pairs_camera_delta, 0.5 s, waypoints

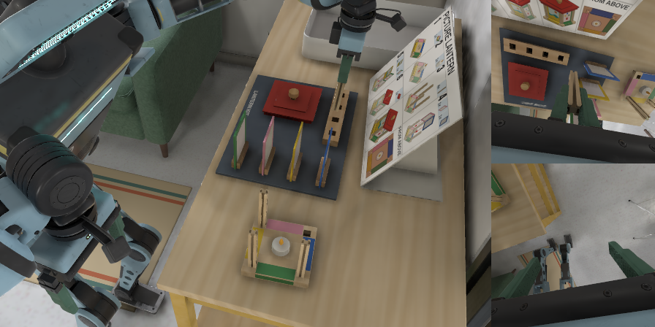R -216 151 684, 0 66 75, -39 69 -61, 110. L 216 -197 1053, -5 69 72, -26 69 -68, 15. Base. Camera 904, 0 -66 -75

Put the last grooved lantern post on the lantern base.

R: position x=+0 y=+0 z=+0 | L: position x=-52 y=+148 z=-123 rotation rx=-1.7 ry=-2.9 rz=+1.5 grip=-15 | base forward=+0 left=+0 turn_left=+0.0
